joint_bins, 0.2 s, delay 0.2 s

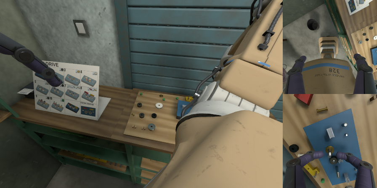R joints 11 130 -89 111 -12 19 0, 30 -643 63, 0 0 -100, 6 100 0, 30, tips 0 -23 130, 0 23 130. L joints 166 -19 -131 63 -2 93 -40, 280 -46 437, 0 0 -100, 0 -100 0, 126, tips 0 75 146, 0 -74 147. Torso joints 513. Base. Head -54 40. Camera 67 -74 542, 44 -62 -65, -81 -58 0

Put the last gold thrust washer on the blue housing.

120 126 156 125 115 131 151 71 128 128 128 128 128 128 128 127 128 127 128 128 128 255 128 128 128 128 128 128 128 128 128 128 128 128
